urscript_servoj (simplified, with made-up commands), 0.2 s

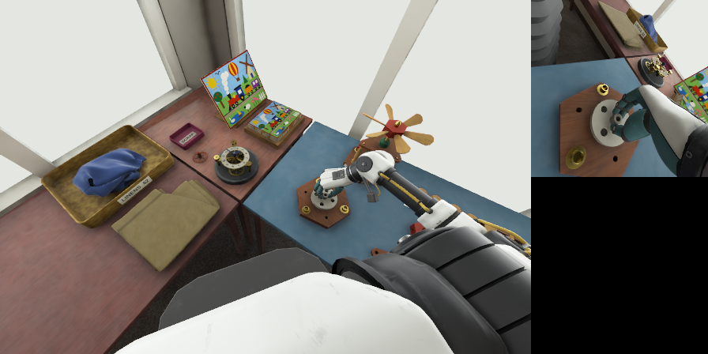R joints -15 53 107 82 -62 -61, 328 -355 62, 2 0 -100, 43 90 1, 14, tips 15 31 125, 23 60 125, 7 59 125, -10 43 57, -22 41 52. Torso joints 442. Base. Camera 57 -28 732, 52 -18 -83, -32 -95 0
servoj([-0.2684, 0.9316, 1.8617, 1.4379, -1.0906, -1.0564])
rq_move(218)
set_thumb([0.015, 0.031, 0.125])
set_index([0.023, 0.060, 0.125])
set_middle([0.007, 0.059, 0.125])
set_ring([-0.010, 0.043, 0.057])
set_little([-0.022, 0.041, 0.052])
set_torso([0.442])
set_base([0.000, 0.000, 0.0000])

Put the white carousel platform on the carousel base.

servoj([-0.2686, 0.9306, 1.8609, 1.4373, -1.0905, -1.0573])
rq_move(255)
set_thumb([0.015, 0.033, 0.124])
set_index([0.023, 0.058, 0.124])
set_middle([0.007, 0.057, 0.125])
set_ring([-0.010, 0.042, 0.057])
set_little([-0.021, 0.041, 0.053])
set_base([0.000, 0.000, 0.0001])
